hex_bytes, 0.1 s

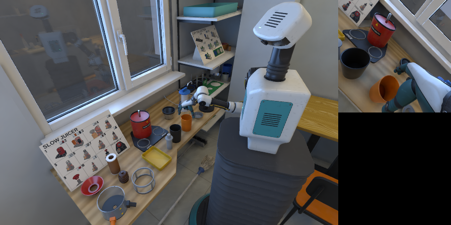R 89 750 1041, 0 100 0, -89 0 47, 96, tips 15 -9 124, 23 101 125, 6 103 125, -10 40 67, -21 39 60. Base. Camera 884, -3 57 82, 100 5 0

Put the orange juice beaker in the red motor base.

80180287880080080010080181E809800800800800800800800800800800800800800800800
